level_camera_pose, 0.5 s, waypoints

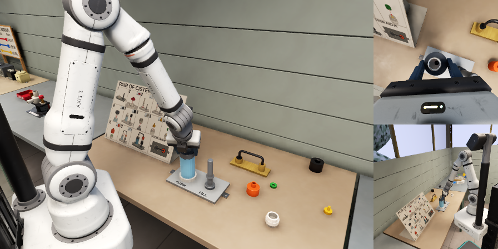R -14 543 784, 9 88 46, 98 0 -19, 56. Base. Camera 679, -1 48 88, 100 3 0
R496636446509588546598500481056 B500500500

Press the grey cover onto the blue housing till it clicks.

R497638447509589545598500480047
